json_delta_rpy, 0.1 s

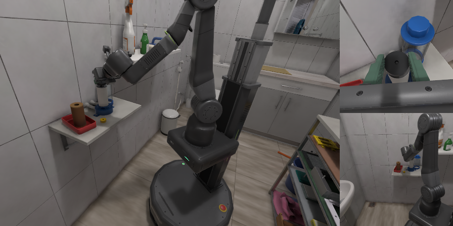R 434 -344 169, 15 -80 -59, -98 -19 0, 40. Base. Camera 593 442 443, -52 -70 -49, -83 55 11

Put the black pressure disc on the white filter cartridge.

{"arm": {"position": {"x": -0.6, "y": 0.2, "z": -3.5}, "grip": 0.32}}
